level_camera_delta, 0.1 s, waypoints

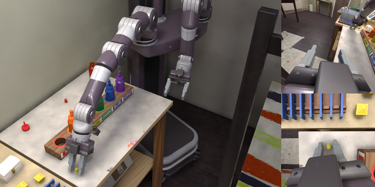R -241 977 788, -18 90 -40, -92 -1 39, 31. L 150 902 1143, -31 27 -91, -95 -1 32, 68. Base. Camera 997, 0 62 79, 100 0 0

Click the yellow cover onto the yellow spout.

R500500500500500500469 L500500500500500500500 B500500500
